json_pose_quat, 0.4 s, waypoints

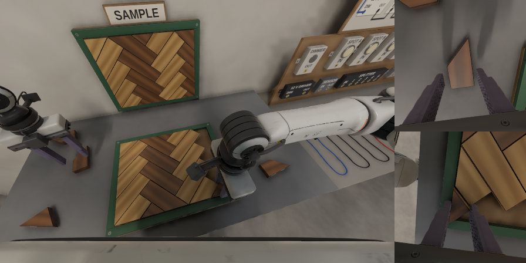R 281 -74 60, 0 -1 -100, 96 27 -1, 33. L 385 434 55, 0 0 -100, 46 -89 0, 59. Base. Head 0 52. Camera 146 0 498, 62 0 -78, 0 -100 0
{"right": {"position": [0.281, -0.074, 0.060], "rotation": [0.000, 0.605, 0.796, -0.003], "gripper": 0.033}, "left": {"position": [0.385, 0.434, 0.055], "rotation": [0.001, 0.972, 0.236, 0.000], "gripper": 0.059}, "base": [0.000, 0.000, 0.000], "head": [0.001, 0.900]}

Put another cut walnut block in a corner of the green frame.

{"right": {"position": [0.283, -0.072, 0.051], "rotation": [0.004, 0.605, 0.796, 0.002], "gripper": 0.001}, "left": {"position": [0.385, 0.434, 0.047]}, "head": [-0.001, 0.899]}
